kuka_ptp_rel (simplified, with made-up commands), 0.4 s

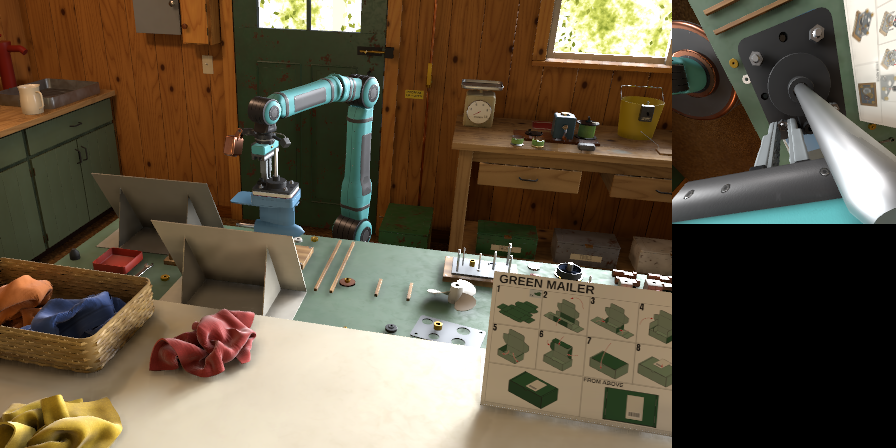R joints 24 -7 100 0 87 73, 538 -210 282, 0 0 -100, 99 -12 0, 12. Base. Camera 2325 427 967, -89 -20 -41, -22 97 2

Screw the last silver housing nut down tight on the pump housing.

PTP_REL {A1 0.06, A2 -0.36, A3 0.35, A4 0.37, A5 -0.07, A6 47.64}
GRIP(7.2)
